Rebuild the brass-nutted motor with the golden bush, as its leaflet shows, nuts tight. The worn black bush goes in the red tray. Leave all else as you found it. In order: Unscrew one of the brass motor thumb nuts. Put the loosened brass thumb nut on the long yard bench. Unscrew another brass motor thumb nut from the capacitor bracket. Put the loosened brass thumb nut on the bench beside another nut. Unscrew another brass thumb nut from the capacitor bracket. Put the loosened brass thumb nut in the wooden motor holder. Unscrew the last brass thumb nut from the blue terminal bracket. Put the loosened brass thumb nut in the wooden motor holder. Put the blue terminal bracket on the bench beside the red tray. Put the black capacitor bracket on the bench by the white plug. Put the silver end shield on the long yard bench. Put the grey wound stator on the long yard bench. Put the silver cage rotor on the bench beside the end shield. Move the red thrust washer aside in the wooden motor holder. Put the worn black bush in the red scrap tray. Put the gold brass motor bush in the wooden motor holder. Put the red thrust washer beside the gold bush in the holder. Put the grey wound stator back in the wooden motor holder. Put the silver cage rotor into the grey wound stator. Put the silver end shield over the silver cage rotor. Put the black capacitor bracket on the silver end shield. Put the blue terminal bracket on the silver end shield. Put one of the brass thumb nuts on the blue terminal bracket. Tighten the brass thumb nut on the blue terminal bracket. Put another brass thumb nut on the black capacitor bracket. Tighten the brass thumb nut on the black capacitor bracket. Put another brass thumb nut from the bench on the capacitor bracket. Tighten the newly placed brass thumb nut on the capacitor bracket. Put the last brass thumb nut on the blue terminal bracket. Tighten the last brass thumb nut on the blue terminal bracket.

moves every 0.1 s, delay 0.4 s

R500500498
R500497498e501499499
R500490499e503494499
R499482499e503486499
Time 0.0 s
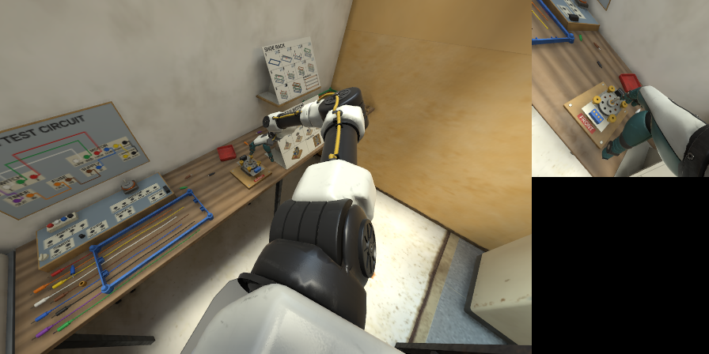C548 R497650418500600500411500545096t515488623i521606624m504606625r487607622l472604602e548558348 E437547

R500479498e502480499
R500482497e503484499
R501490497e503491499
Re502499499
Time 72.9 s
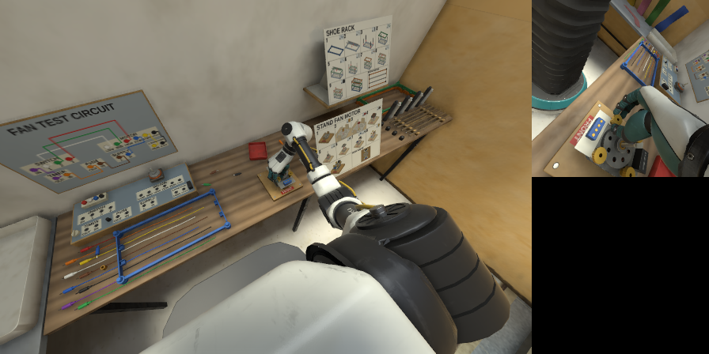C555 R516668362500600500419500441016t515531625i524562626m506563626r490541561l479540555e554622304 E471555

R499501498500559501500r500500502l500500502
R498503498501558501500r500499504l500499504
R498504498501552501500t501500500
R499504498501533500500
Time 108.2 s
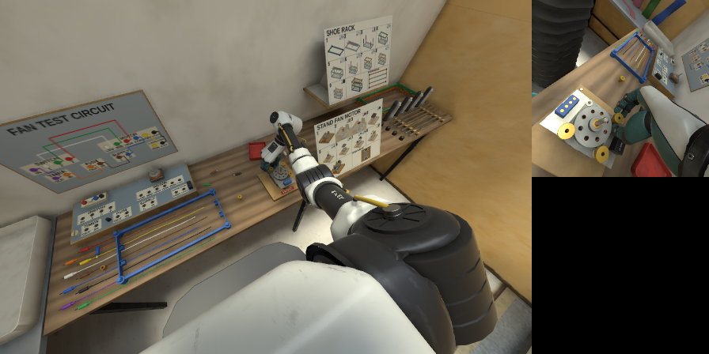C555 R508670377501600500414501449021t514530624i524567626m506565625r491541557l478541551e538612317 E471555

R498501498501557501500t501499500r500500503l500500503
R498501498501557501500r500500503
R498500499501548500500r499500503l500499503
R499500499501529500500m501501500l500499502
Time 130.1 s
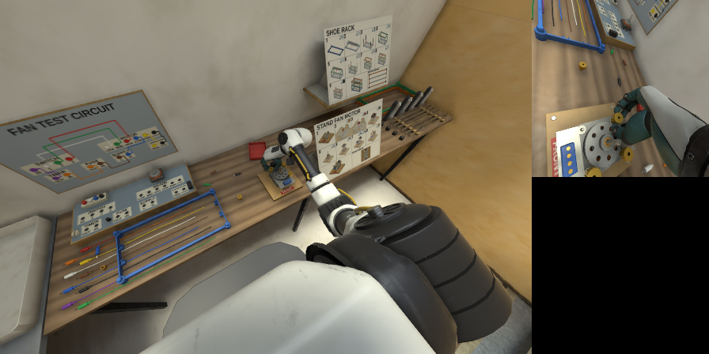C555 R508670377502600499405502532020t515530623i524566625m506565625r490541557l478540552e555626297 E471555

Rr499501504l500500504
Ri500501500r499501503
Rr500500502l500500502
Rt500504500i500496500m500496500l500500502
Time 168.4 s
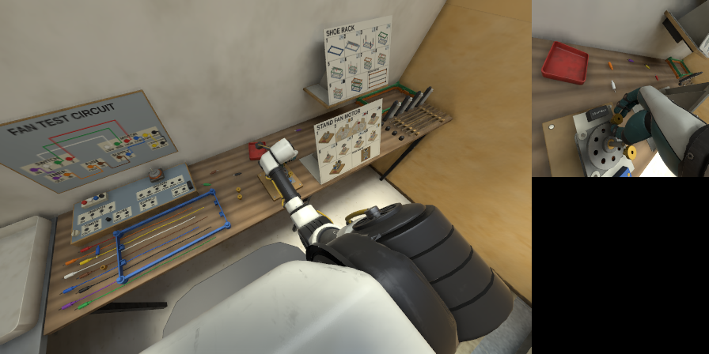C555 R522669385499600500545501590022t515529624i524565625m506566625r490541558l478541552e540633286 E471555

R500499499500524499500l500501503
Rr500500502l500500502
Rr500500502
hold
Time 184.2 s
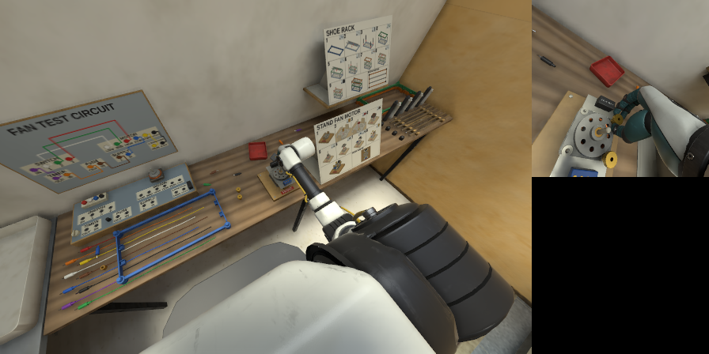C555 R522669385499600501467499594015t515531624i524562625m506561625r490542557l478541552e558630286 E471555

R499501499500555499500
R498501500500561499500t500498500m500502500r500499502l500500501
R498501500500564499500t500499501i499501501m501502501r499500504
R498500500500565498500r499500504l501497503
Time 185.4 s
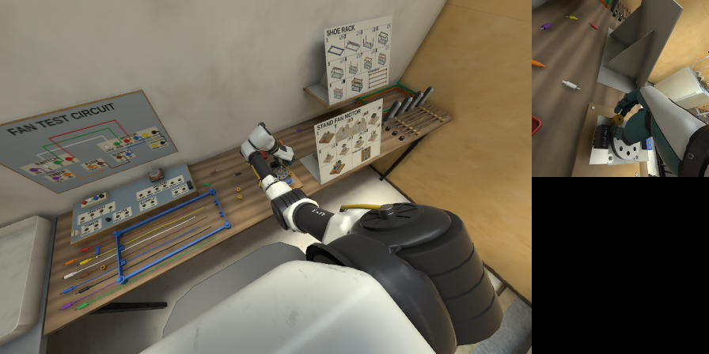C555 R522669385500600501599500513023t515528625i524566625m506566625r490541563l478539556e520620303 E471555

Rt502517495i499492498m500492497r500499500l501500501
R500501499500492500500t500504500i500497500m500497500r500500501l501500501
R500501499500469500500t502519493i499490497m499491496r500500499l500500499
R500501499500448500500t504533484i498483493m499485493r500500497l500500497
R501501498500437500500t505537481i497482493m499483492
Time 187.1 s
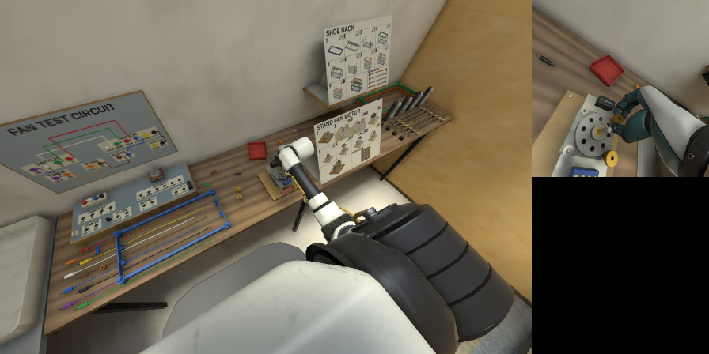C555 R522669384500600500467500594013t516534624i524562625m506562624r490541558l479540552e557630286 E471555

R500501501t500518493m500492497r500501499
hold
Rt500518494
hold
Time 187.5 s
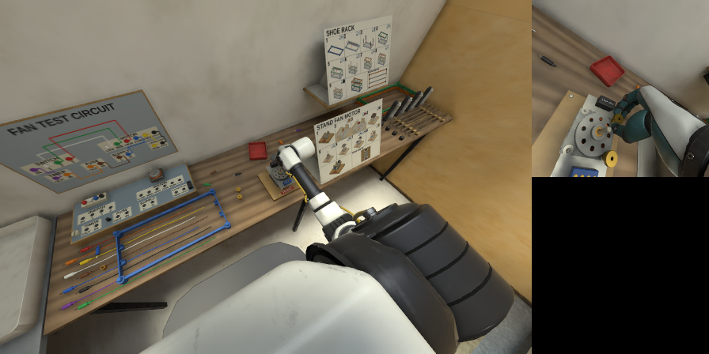C555 R522669385499600500467500594013t515534624i523561625m506561624r490543556l478542551e558630287 E471555

hold
Rt500516494m500494498
Rt500509497i499496499m500497499
Rt500501500i500499500m500499500
R499501500500511500500t500498500i500502500m500502500
R499501500500531499500t500497500i500503500m500504500
R499501500500549499500m500503500
R498501500500558499500m500501500
R498501500500563499500
R498500500500565499500
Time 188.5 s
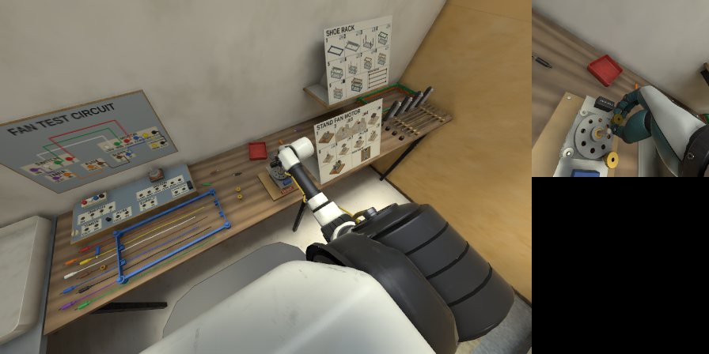C555 R522669385499600500476500597017t515531624i524563625m506562624r490543556l478542551e556631286 E471555

R498500500500566499500
R498500500500565499500
R498500500500560498500
R499499499500538498500t500499500m500501500r500499502l500499501
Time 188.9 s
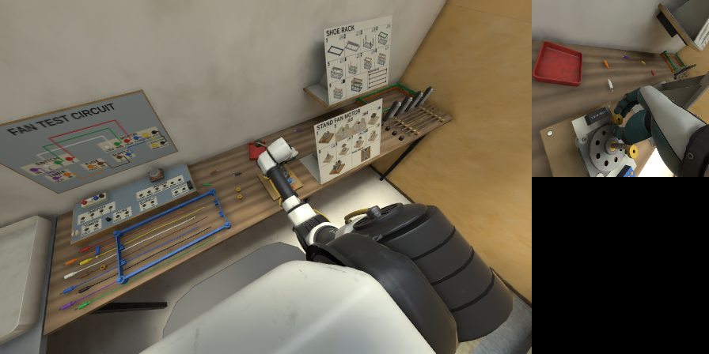C555 R522669385499600500562501579020t515529624i523564625m506564624r490543556l478542551e533631289 E471555

hold
Rl500499501
Ri500501500r500500502l500500503
Rt500499500r500499506l500500504
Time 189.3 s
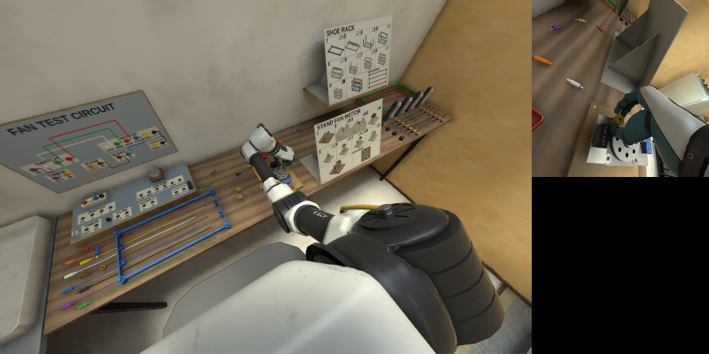C555 R522669385500600501598500519020t515529624i523564625m506564624r490543556l478542551e521623301 E471555

Ri500501500m500501500l501499503
Rt500504501i500496501m500497501r500499506l501498505
hold
R500500499500494500500t500501500i500499500m500499500
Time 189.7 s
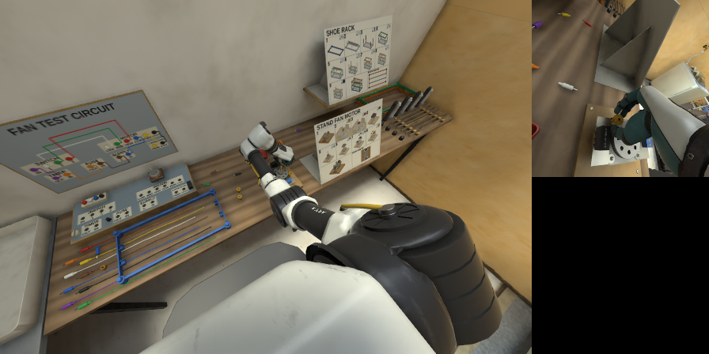C555 R522669385500600500599500513022t515528624i523565625m506565624r490542559l478541554e519620304 E471555

R500501499500472500500t501512497i499494498m500495498r500500499l501500500
R500501499500450501500t502519493i499490496m499491496r500500497l501500497
R500500498500438500500t502519494
R501500499501436500500t501518494m500491497r500500497
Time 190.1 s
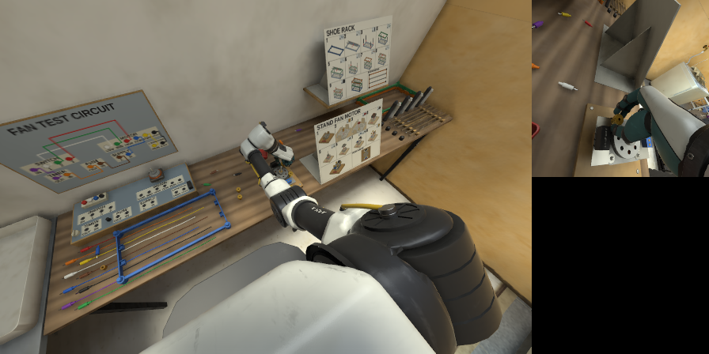C555 R522669385500600500599500514017t515530625i524563626m506563626r490540566l478539559e519620304 E471555

R501500499501435500500t499516494m500493497r500500497l501500498
R501500499501435501500t499515495i498494498m500494498l501501498
R501500500501438501500t498513495i499495498m500495498r500500497l500501498
R500499500501443501500t498511497i499496499m500496499l500500498
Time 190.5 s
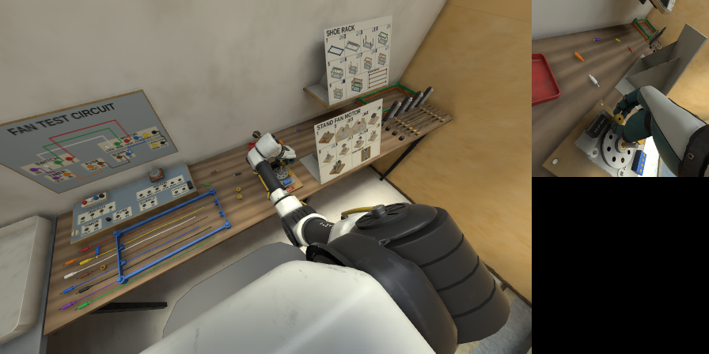C555 R522669385500600499562501579012t517533624i524560625m506561624r490540563l479539557e532631289 E471555

R500499500501461500500r500501497l500500498
R500499500501481501500t497512496l500501498
R500500500500495501500t497510497r500501498
Rt497508498i499497499m501497499r500501498l500501499
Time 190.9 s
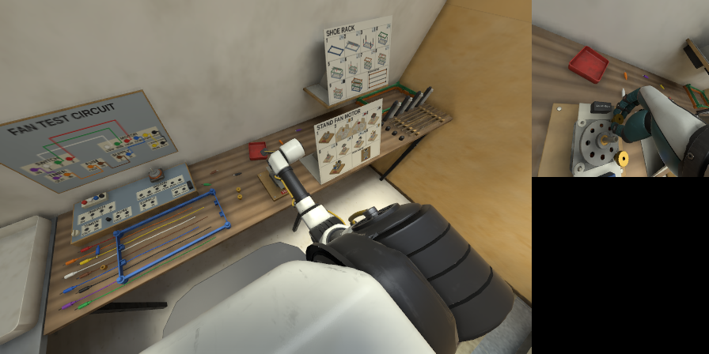C555 R522669385500600500491500600013t517533624i524561625m506561624r490540560l479540554e548633285 E471555

Rt497506498m501498499l500501499
R500500500500501500500t498504499i500498500
Rt500501500i500499500m499499500r500500501l500500501
R499500500500509500500t500499500i500502500m499501500l500499501
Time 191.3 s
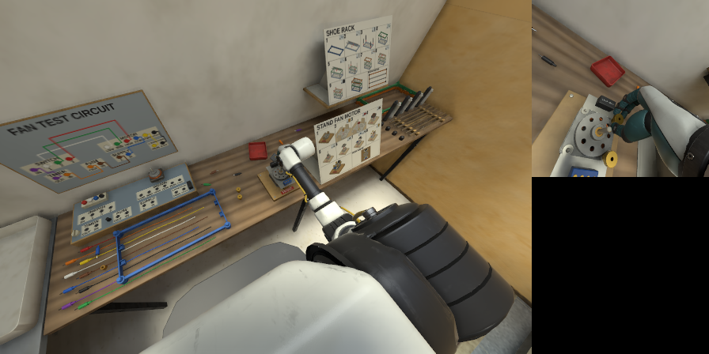C555 R522669384500600500466500594013t516533624i524561625m506562625r490541557l479541552e558630287 E471555

R499501500500529500500t500497500i500504500m499504500
R499501500500547500500
R498501499500558499500m500502500
R498500500500563499500
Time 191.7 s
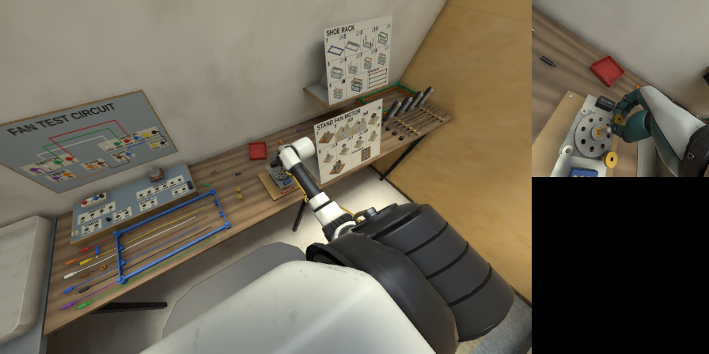C555 R522669385500600500468500595015t516532625i524562625m506562625r490542557l478541552e557630287 E471555

R498500500500565499500t500499500r500499501l501500501
R498500500500565499500m501501500r500500503l500500503
R498500500500565499500i500501500r500499504l500499503
R498500500500561498500t499499500r500500504l500500503
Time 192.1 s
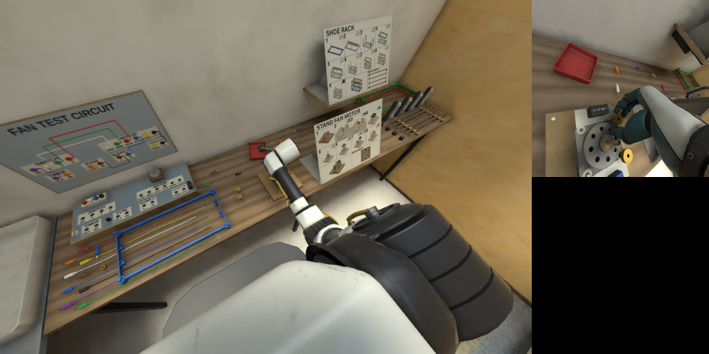C555 R522669385499600500531500595021t516529624i524565625m505566625r490542558l478541552e544633285 E471555

R499499500500541498500r499500503l500500503
Rr499500503
R500500498499504500500
Rr500500502l500500501
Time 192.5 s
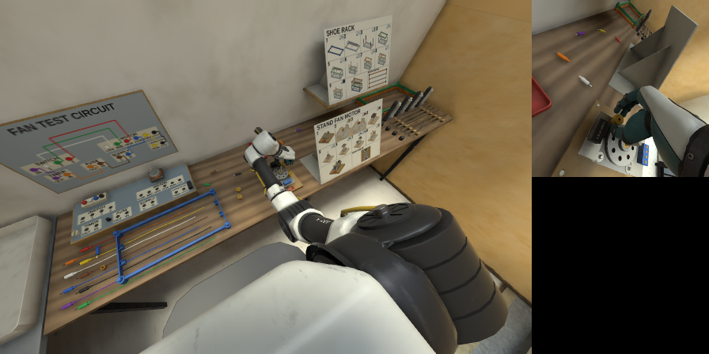C555 R522669385499600501593501537023t516528624i524566625m506566625r491541561l478540555e525627296 E471555

hold
Rt500505499i499497499m500498499r500500501l501499502
R499501500500499500500t502521493i498489497m499491496r500500499l501499500
R499501500500485500500t500504500i500496500m500496500r500499501l501499501
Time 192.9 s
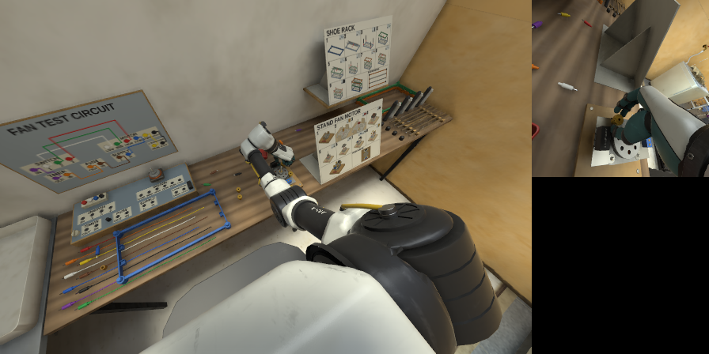C555 R522669385500600500599500512024t515528624i524566625m506566625r490541564l478540558e519620304 E471555

R500501499500462500500t500502499i500501500m500500501
R501500498500444501500t503521492i499491497m500492497r500500499l500500499
R501500498501437501500t505539480i497482492m499483491r500500497l501500497
R501500499501435500500t505541477i497480492m499481490
R501499500501435500500t504540478m500482491r500500497l501501497
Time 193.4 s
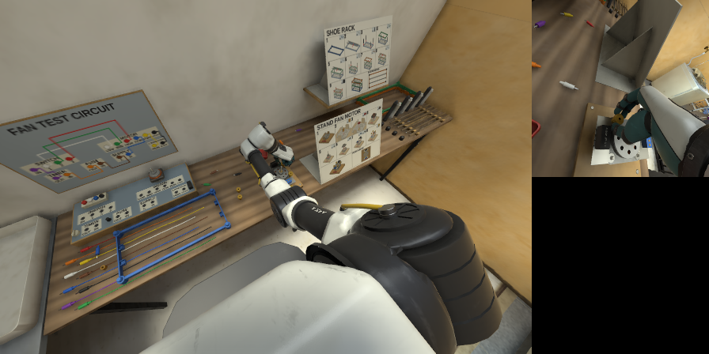C555 R522669385500600500598500519015t515533623i523562625m506563624r490541565l479539559e520621303 E471555

R501499500501437500500t503537480m501484492r500500497
R501499501501439501500t502533484i498484494m500486494l500500498
R500499501501448501500t500527488i498488496m498489495r500500497l500500498
R500499501501469501500t499521492i498492497m499492497l500500498
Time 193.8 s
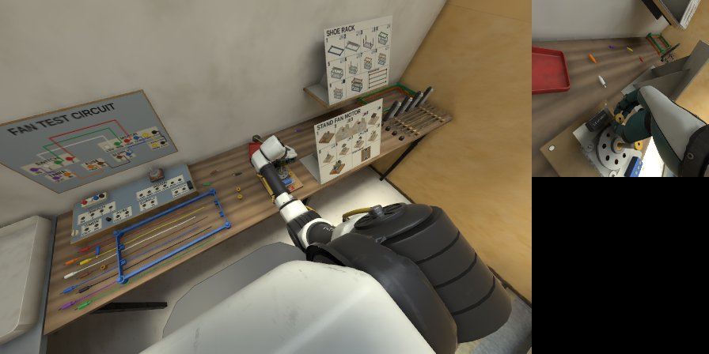C555 R522670385500600499554501584011t517535623i523561624m505561623r490540563l479539557e534632288 E471555

R499499501501488501500t498515494i498494498m500495498r500501497l500501498
Rt497511497i499496499m501497499l500501498
Rt497509497i499497499m501497499r500501498
hold
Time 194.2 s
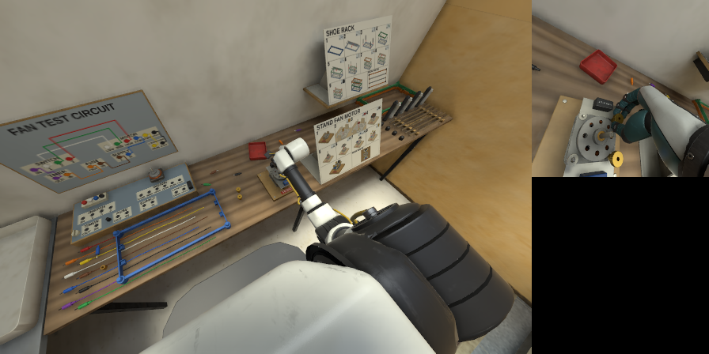C555 R522669384500600500471500596011t517535623i524561624m505561624r490540560l479540554e556630287 E471555

R500500501500501500500t500505498i500498499m500498499
R500500501500502500500t501500500i500501500m499500500r500500501l500500501
R499500500500517500500t501498500i500503500m499502500
R499501500500537500500t500498500i500503500m500503500
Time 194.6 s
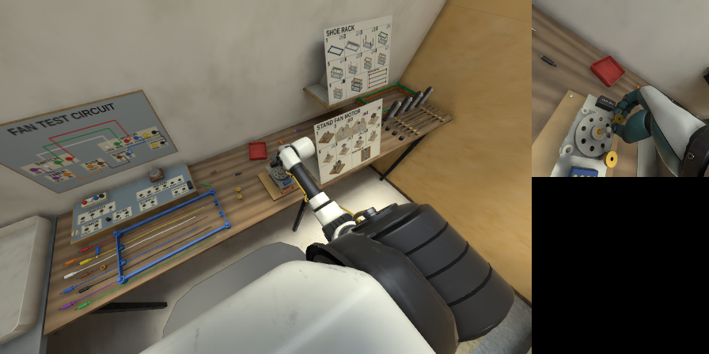C555 R522669384500600500466500594013t516533624i524561625m506562624r490541557l478541552e557630287 E471555

R498501500500553500500m500502500
R498501500500560499500
R498500500500563499500i500499500
R498500500500565499500
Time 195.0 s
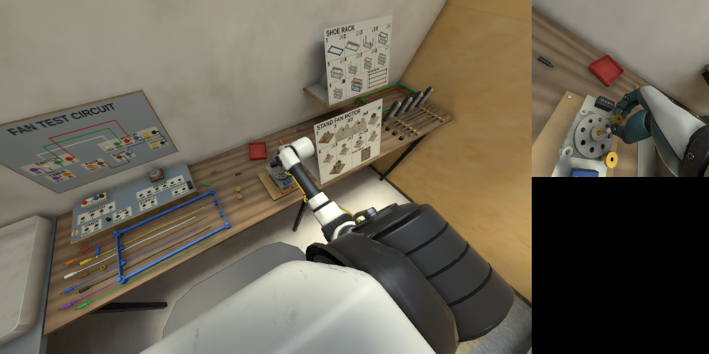C555 R522669385500600500474500596017t517531624i524563625m505562624r490541558l478541552e556631286 E471555

R498500500500566499500
R498500500500565499500
R498499500500554498500
R499499499500531498500t500498500i500501500r500500502l501499502
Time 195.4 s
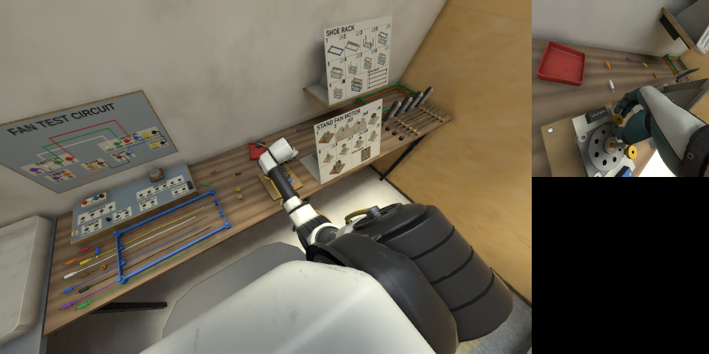C555 R522669385499600500548501588020t516530624i524565625m505564624r490541558l478541552e536632287 E471555

Rt499498500m501501500r500499504l501498503
Ri500502501m501501501l501498503
Rr500498503l501498503
Rm500501501r500500502l500500502
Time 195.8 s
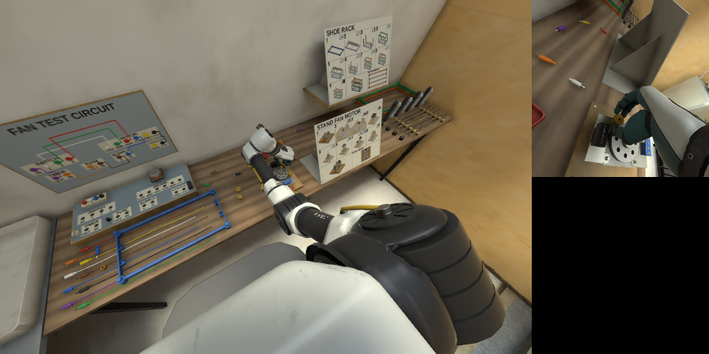C555 R522669385499600501597500522019t516530624i524564625m505564624r490541558l478541552e521622302 E471555

Rr500500502l500500502
Rt500503501i500496500m500496500r500501503l500501503
hold
R500501500500488500500t500504501
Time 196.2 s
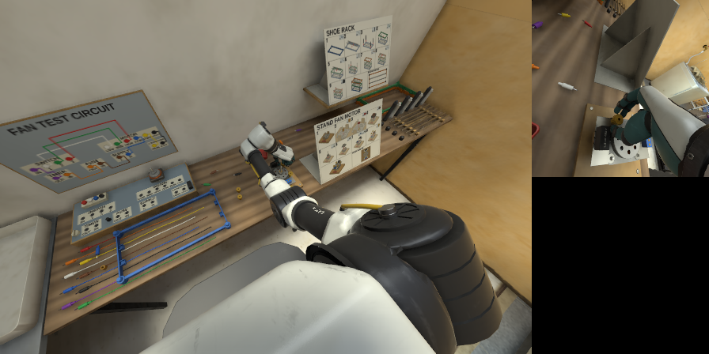C555 R522669385500600500599499513023t515528624i524566625m506566625r490539562l479538556e519620304 E471555

R500501500500465501500t500508497i499495498m500496498l500500499
R500501499500446501500t500502500i500499500m500499500l500500501
R500500498500437500500t500501500m500499500l500500501
R500500498501435500500t499501500l500500501
R500500499501435500500t500508497i499497499m500496498r500500499l500500498
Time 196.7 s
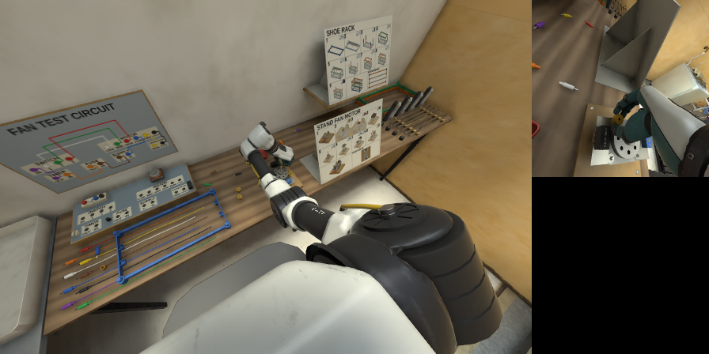C555 R522669385500600500598500518017t515531625i524563626m506563626r490540566l479539560e520621303 E471555

R500500499501437500500t500512496i499495498m500494497r500500497l501500497
R500500500500440501500t500509497i499496498m500496498
R500499500500447501500t499507498m500497499r500500497l501501497
R500499500501467501500t499510497i499496499m500496499r500500497
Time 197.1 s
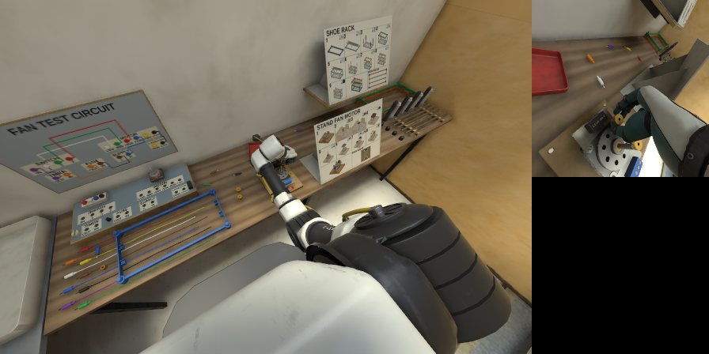C555 R522669385500600500546500589016t516531625i524562626m506562626r490540566l479539560e539633286 E471555

R500499500501487501500t500515495i499494498m500494497l500500498
Rt500517495i499493498m499493497r500500497l500500498
Rt499513496i499494498m499495498l500500498
Rt499510497i500496499m500496499
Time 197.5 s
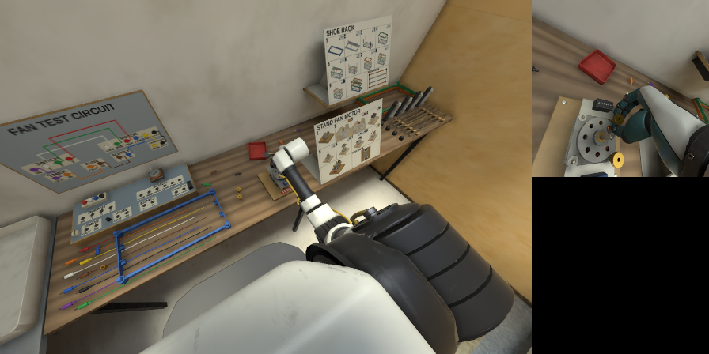C555 R522669385500600500478500597015t516532624i524562625m506561625r491540563l479539557e554631286 E471555

Rt499505499i500498500m500498500
R500500500500501500500t500499500i500501500m501500500r500500501l500500501
R499500500500515500500t500498500i500502500m500502500
R499500500499535500500t500497499i500503499m500503499
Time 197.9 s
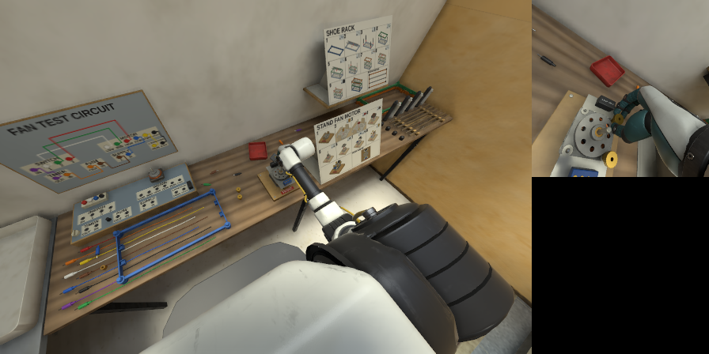C555 R522669385500600501466499594014t516532624i523562625m506561625r491540559l479540554e557630287 E471555

R498501499499551500500i500502500
R498501499500560499500t500499500
R498501499500564499500i500501500m500502500r500500502l500500502
R498501500500566499500t499499500i500501500l500499504
R498501500500565499500t499499500
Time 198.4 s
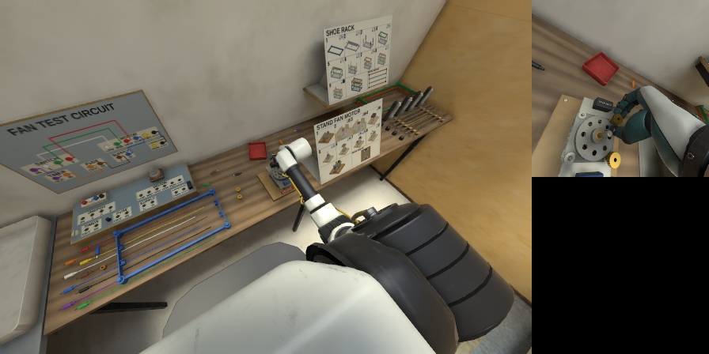C555 R522669385499600500486500599019t516529624i524564625m506563625r491540560l479540554e552632285 E471555

R498501500500566498500r500500502
R499500499499556498500l500500502
R499499499499533498500r499500502
Rr499500502
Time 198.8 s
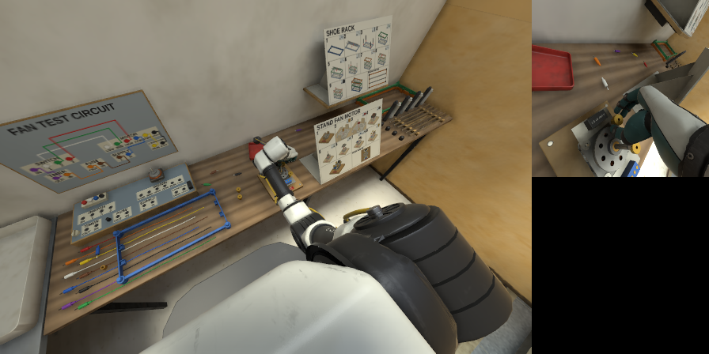C555 R522669385499600500565501576022t516528624i524565625m506566625r491540562l479539556e532631290 E471555

R500500498500502500500
Rr500500502
hold
hold
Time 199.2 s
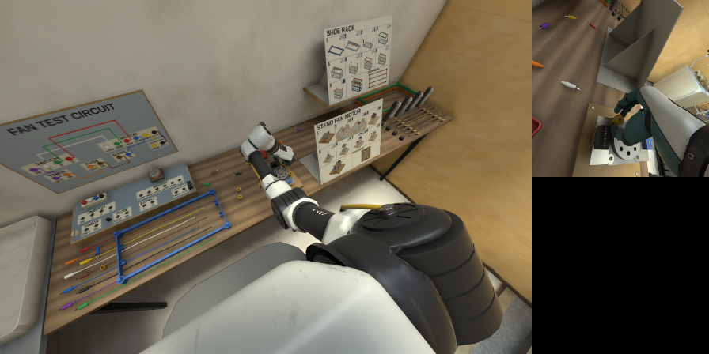C555 R522669385500600500599500515024t515527624i524566625m506566625r491540564l478539559e520620303 E471555

Rt500503500i500497500m500498500
R499501499500495500500t500504500i500496500m500496500
R499501499500474500500
R500501498500452500500t500504499m500499500
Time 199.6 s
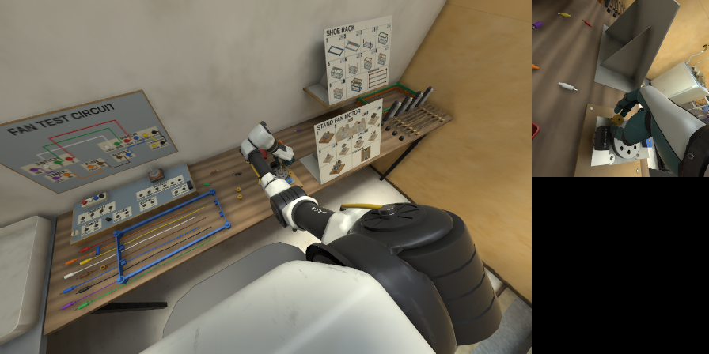C555 R522669385500600500599500513024t515527624i524566625m506566625r490540566l478539560e519620304 E471555

R501500498500440500500t501519494i498492497m500492497r500501498l501501498
R501500498500436500500t503532486i497484494m499486493r500500497
R500500499501435500500t504535483i497482493m499484492r500500497l501501497
R501499500501436501500t503533484r500500497
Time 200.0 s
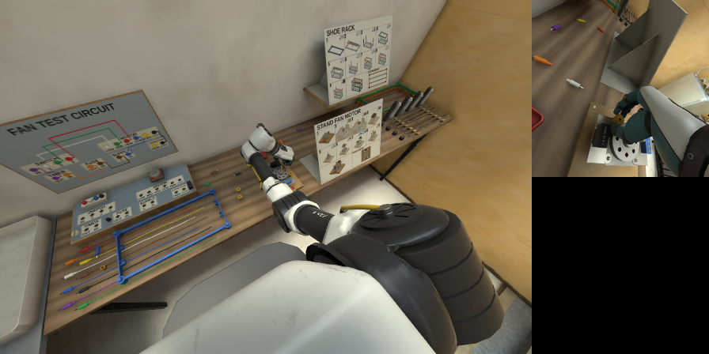C555 R522669385500600500594500534017t516530624i524562625m506563625r490540566l478539560e521623301 E471555

R501499500501438501500t502531486m500486494r500500497l500500498
R500499501501442501500t500526488i498485494m500489495r500500497l500500498
R500499501501458501500t499522491i498488496m500491496r500500497l500500498
R500499501501479501500t498516494i499492498m501494498l500501498
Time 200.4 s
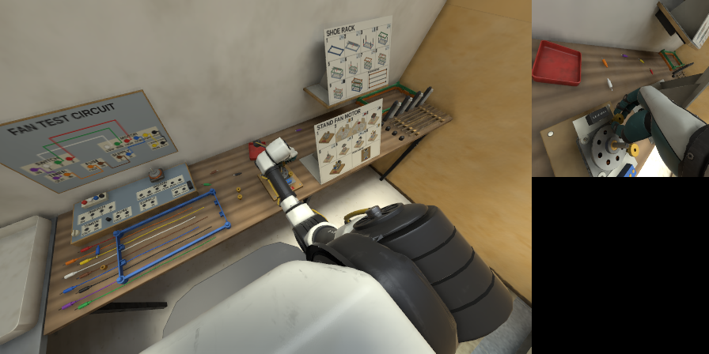C555 R522670384500600499535500594011t517535623i523561625m505560624r490540563l479540557e537632287 E471555

R499499500t497511496i499494498m501496498r500501497l500501498
Rt496508497i499496498m501498499l500501498
Rt496505499i499497499m500499499r500501498l500501498
Rm500497499r500501499l500501498
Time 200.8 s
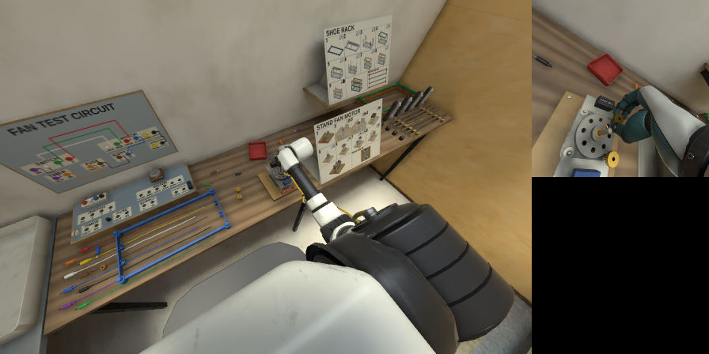C555 R522669384500600500468500595011t518534623i524561625m505560624r490540560l479540555e556631286 E471555

Rt499509498i499495499m500496499l500500499
R500500500500501500500t500505498i500498499m500498499
R500500500500502500500t500500499i500501500m500501500r500499501l500499501
R499500500499517500500t500497500i500503500m500503500l500500501
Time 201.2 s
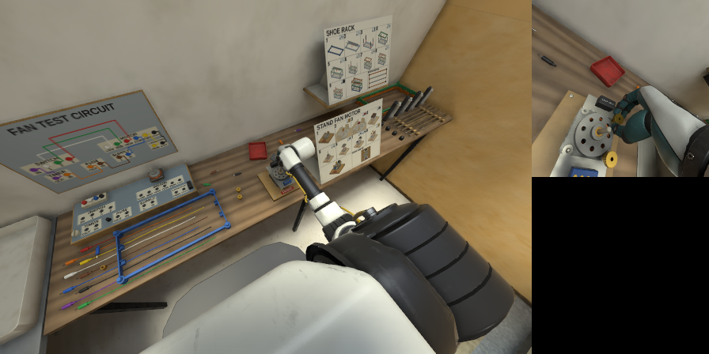C555 R522669384500600501466499594014t515532624i524562625m506562625r490541557l478542552e558630286 E471555

R499500500499537500500t500498500m500503500
R499501500500552499500
R498501500500560499500
R497501499500564499500
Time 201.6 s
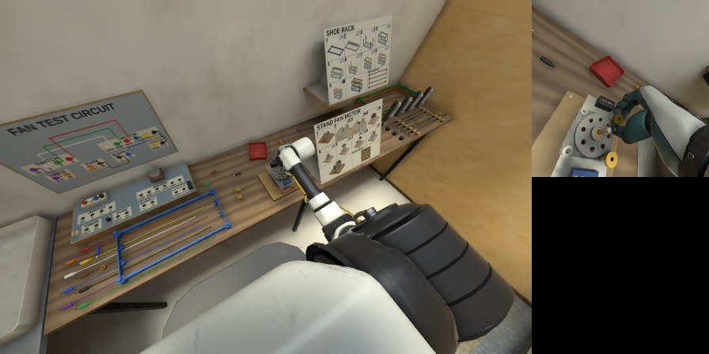C555 R522669385500600500469499595016t516531624i524562625m506563625r490541557l478541552e557630286 E471555

R498501500500565499500
R498501500500565498500
R498500500500565498500
R499500499500554498500
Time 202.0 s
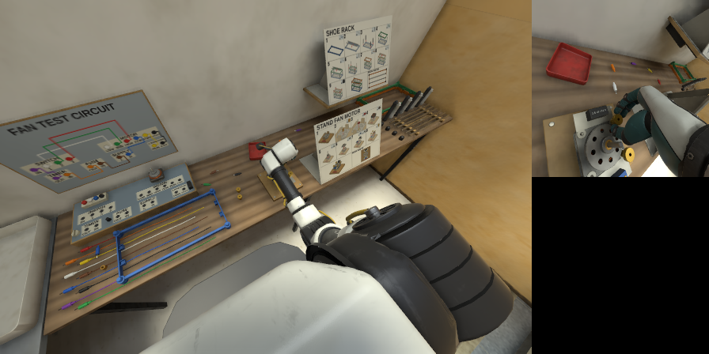C555 R522669385499600500539501592020t515529624i524564625m506565625r490540558l478542552e542633286 E471555

R500499499500531499500t500499500i500501500r500500502l501499502
Rt500498500r500500504l501499503
Ri500501500m500501500l500500503
Ri500501500r500500504l500500503
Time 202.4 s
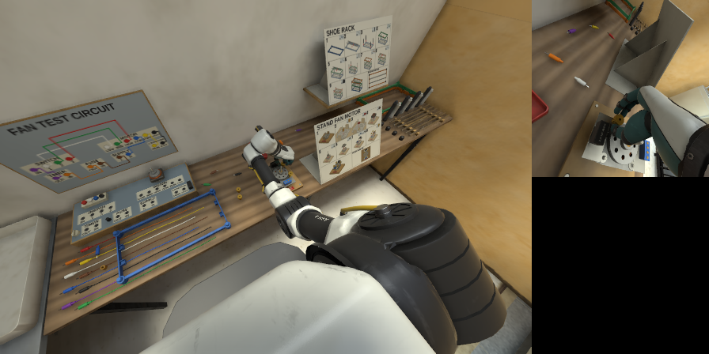C555 R522669385500600501598500522020t515530624i524564625m506565625r490540558l478542552e521622302 E471555

Rr500500504
Rr500500502
Rt500503500i500496500m500496500r500500503l501498503
R499501499500499500500
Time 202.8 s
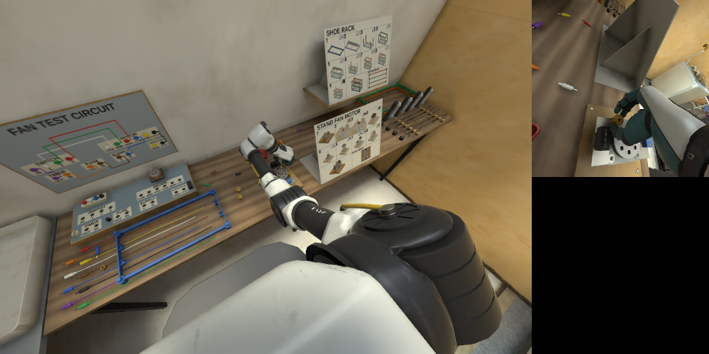C555 R522669385500600501599500512023t515528624i524565625m506566625r490540561l478541555e519620304 E471555

R499501499500488500500
R499501499500465500500t500505499i499498499m500498499
R500501498500445500500t502523491i498489496m499489495r500500497l500501498
R501500498500436500500t504534484i497483493m499484492l501500497
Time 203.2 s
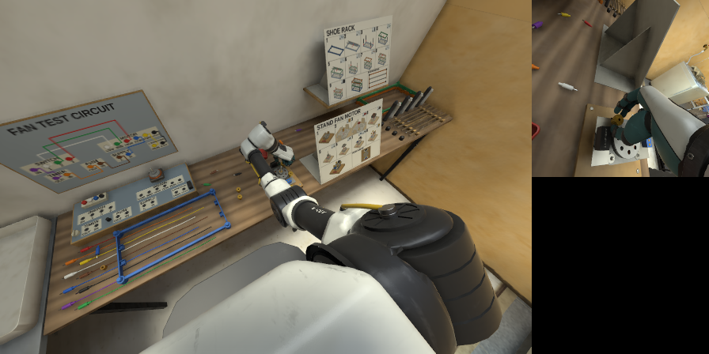C555 R522669385500600500599500513020t515529624i524564625m506564625r490540565l479539558e519620304 E471555

R501500499501435500500t504535483i498483493m499483492l501500497
R501500499501436500500t503537480i497481492m500483491r500500497l501500497
R501499500501437501500t502536481i497482492m500484492
R501499500500439501500t501531485i497484494m501487494r500500497l500500498
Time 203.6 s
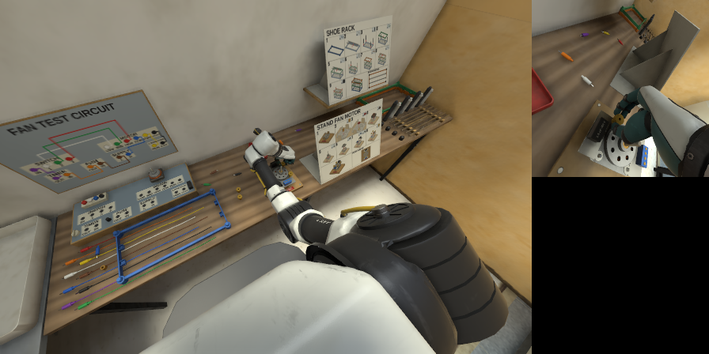C555 R522669385500600499572501569012t517534623i523560624m505561624r490540564l479539558e529630291 E471555

R500499500500447501500t499526488i498488495m501490495r499500497l500500498
R500499501501467501500t498520492i498490497m501493497l500500498
Rt497515495i498493498m500494498r500501497l500501498
Rt496511496i499495498m500496498
